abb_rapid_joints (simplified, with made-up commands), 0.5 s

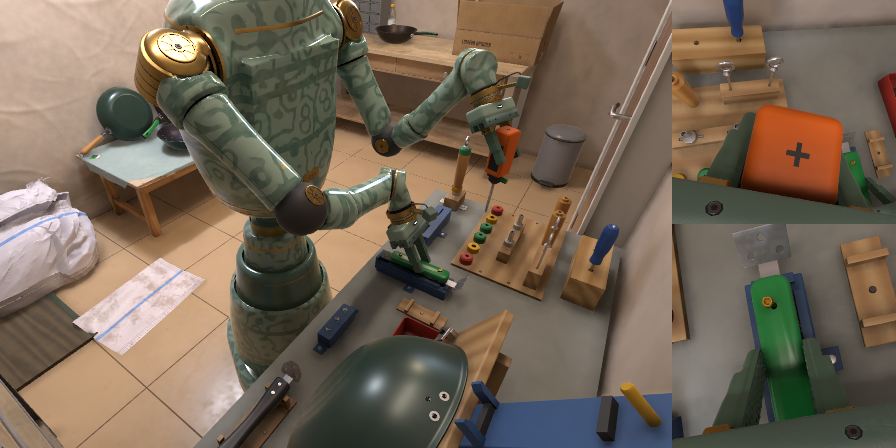R joints 58 1 -99 82 51 -95 -57, 436 58 61, 50 -1 -87, 0 -100 2, 31. L joints 30 4 5 120 149 135 -65, 527 235 301, 60 -23 -77, -35 -94 1, 42. Torso joints 357. Base. Camera 667 -634 700, -46 66 -60, 82 57 0
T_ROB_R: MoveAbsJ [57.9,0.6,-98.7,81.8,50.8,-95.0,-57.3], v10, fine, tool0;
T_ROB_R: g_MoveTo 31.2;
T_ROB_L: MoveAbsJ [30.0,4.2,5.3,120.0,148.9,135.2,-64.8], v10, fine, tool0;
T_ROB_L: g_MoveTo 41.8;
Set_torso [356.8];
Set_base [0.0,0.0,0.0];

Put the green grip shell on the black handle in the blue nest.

T_ROB_R: MoveAbsJ [58.3,1.0,-98.0,83.2,52.1,-96.4,-57.1], v20, fine, tool0;
T_ROB_R: g_MoveTo 22.9;
T_ROB_L: MoveAbsJ [30.1,4.3,5.2,120.1,148.9,135.5,-64.8], v10, fine, tool0;
T_ROB_L: g_MoveTo 31.8;
Set_base [0.1,0.1,0.0];
